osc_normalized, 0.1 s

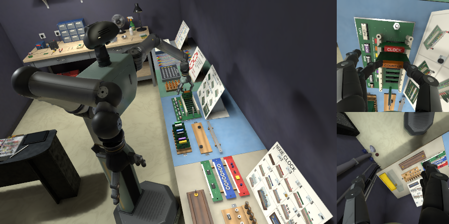R 427 -523 586, 0 0 -100, 0 100 0, 126, tips 0 -75 145, 23 74 147, 0 74 147, -23 74 147. L 217 727 126, 0 -2 -100, 89 46 -1, 44, tips 0 32 145, 23 -77 145, 0 -29 146, -23 -79 145. Base. Camera 789 -895 1188, -35 73 -59, 93 34 -13

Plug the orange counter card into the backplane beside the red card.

[0.004, 0.000, -0.001, 0.000, 0.000, 0.000, -1.00, 0.000, 0.000, 0.000, 0.000, 0.000, 0.000, 0.000, 0.000, 0.000, 0.000, 0.000, 0.000, 0.000, 0.000, 0.000, 0.000, 0.000, 0.000, 0.54, 0.000, 0.000, 0.000, 0.000, 0.000, 0.000, 0.000, 0.000, 0.000, 0.000, 0.000, 0.000, 0.000, 0.000, 0.000]
